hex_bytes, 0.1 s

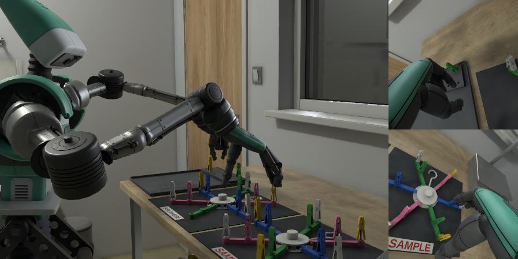R 122 254 1023, 0 100 0, 99 0 15, 96, tips 15 -12 123, 21 106 124, 4 106 125, -13 107 122, -28 104 102. L 85 316 1668, -1 100 0, -78 -1 -63, 13, tips 15 -27 124, 15 -67 126, 6 -44 74, -10 -40 66, -22 -39 59. Base. Camera 441, 0 13 99, 100 2 0

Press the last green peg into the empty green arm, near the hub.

8008008008008008000008008008008008008008008008008008008008008008007916CA80680D7F68FFDDF800800800800800800800800800800800800800800800800800800
